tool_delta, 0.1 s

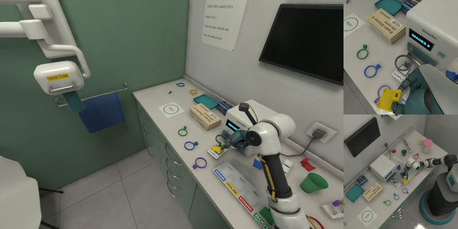R 225 477 369, -63 78 -4, 48 43 76, 10, tips 16 29 124, 16 64 126, 7 45 63, -10 43 56, -22 42 51. Base. Camera 669, 0 64 77, 100 0 0

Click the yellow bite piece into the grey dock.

R498501501501499497490t501511497i502488497m500500500r500500500l501499500
